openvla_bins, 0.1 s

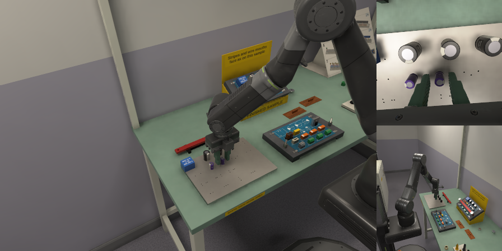R 124 121 922, 8 79 61, 88 -34 33, 30. Base. Camera 693, -8 -79 -61

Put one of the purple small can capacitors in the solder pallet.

128 128 128 128 128 128 70 128 128 128
